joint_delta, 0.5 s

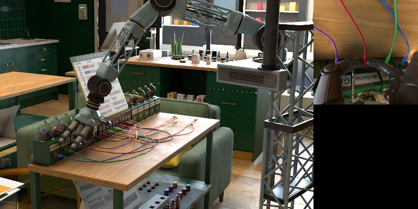R joints -40 68 17 82 -40 16 -30, 578 661 922, 15 28 -95, -37 91 21, 4, tips 0 -17 159, 30 126 156, 0 11 160, -30 128 154. Torso joints 753. Base. Camera -1014 1938 1569, 65 -73 -22, -74 -67 2

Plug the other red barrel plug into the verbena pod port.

R501501501497500502499496t500507496i500498501m500491495r500497503 B500500500
